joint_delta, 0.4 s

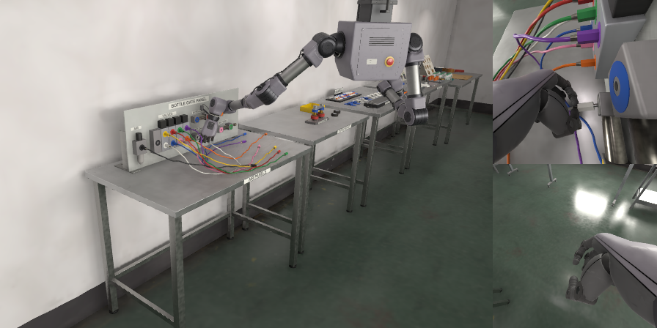R joints -23 5 136 -26 -110 138, 267 -392 217, 53 -9 -85, -64 -69 -33, 12, tips 15 28 108, 23 65 109, 5 43 74, -11 40 66, -27 38 60. L joints 8 46 50 26 -69 140, 331 756 73, 46 10 -88, 82 -42 38, 0, tips 15 -36 109, 21 -53 110, 5 -44 65, -12 -42 57, -28 -40 52. Torso joints 643. Base. Camera -1803 998 764, 91 -21 -36, -21 -98 2

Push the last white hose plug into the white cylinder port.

R502497499498501498499t500500500i500500500m500500500r500500500l500500500 L495511514509491501501t501495498i500505497m500500503r500501503l500501503 B500500500
